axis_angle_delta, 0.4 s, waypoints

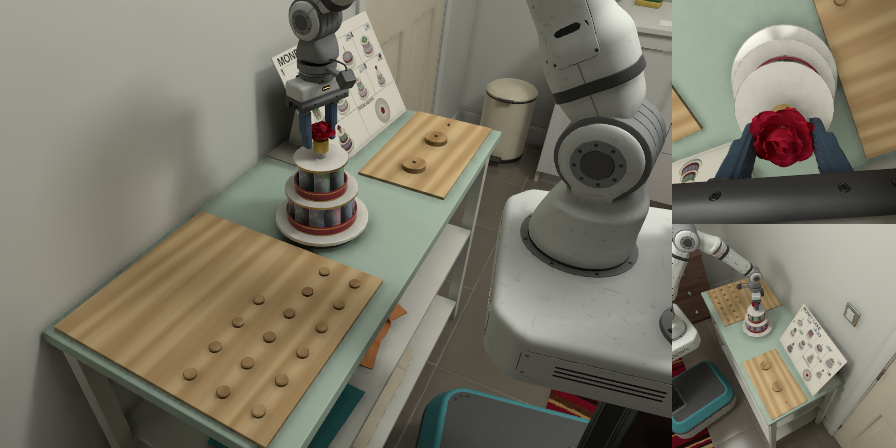R 550 -146 957, -1 0 -100, 51 86 0, 47. Base. Camera 238 690 1447, 25 -75 -62, -95 -32 0

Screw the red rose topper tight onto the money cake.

position: -0.1 -0.1 0.0; rotation: 0.00 0.01 -1.00 11.5; gripper: 4.3
base: 0.0 0.0 0.0
